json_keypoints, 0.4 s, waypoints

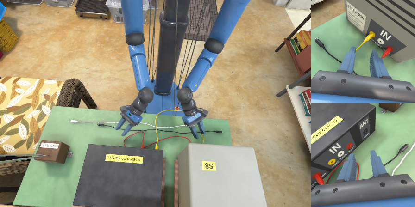R 523 -255 81, 60 -53 -60, -66 -76 0, 36. L 519 147 78, 65 44 -62, 57 -82 1, 36. Base. Camera 770 -111 872, -46 3 -89, -3 100 5
{"right": {"points": [450.6, -191.6, 152.4, 541.4, -233.8, 80.7, 505.0, -275.7, 80.7]}, "left": {"points": [441.8, 93.8, 152.9, 535.1, 123.7, 78.2, 503.3, 169.7, 77.9]}, "base": [0.0, 0.0, 0.000]}

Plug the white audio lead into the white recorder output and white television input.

{"right": {"points": [453.6, -311.1, 137.6, 517.4, -390.0, 67.8, 466.5, -412.2, 68.4]}, "left": {"points": [433.8, 27.0, 141.2, 505.3, 95.0, 67.5, 457.0, 123.0, 67.5]}}
